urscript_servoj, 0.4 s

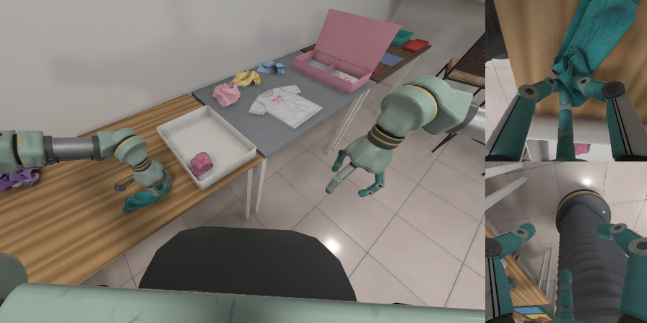R joints 89 62 -87 124 -114 106 26, 377 -258 1000, -10 14 -98, -99 -6 10, 89, tips 0 -53 147, 46 26 146, -46 26 147. L joints 87 59 -117 109 -120 72 109, 423 324 830, -1 -5 -100, 24 97 -5, 4, tips 0 16 147, 5 -4 145, -5 -4 146. Torso joints 399. Base. Head 3 52. Camera 101 4 1427, 62 3 -79, 5 -100 0
servoj([1.5596, 1.0740, -1.5187, 2.1582, -1.9827, 1.8531, 0.4478]) # right
rq_move(94) # right
set_thumb([0.000, -0.053, 0.147]) # right
set_index([0.046, 0.026, 0.146]) # right
set_middle([-0.046, 0.026, 0.147]) # right
servoj([1.5202, 1.0223, -2.0361, 1.9023, -2.0910, 1.2588, 1.8957]) # left
rq_move(249) # left
set_thumb([0.000, 0.016, 0.147]) # left
set_index([0.005, -0.004, 0.145]) # left
set_middle([-0.005, -0.004, 0.146]) # left
set_torso([0.399])
set_base([0.000, 0.000, 0.0000])
set_head([0.0489, 0.9002])

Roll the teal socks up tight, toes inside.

rq_move(93) # right
set_index([0.046, 0.027, 0.146]) # right
set_middle([-0.046, 0.027, 0.147]) # right
servoj([1.4406, 1.1395, -1.9135, 1.7711, -1.7195, 1.1456, 1.6555]) # left
rq_move(255) # left
set_thumb([0.000, 0.003, 0.141]) # left
set_index([-0.008, 0.004, 0.136]) # left
set_middle([0.008, 0.004, 0.137]) # left
set_base([0.000, 0.000, -0.0001])
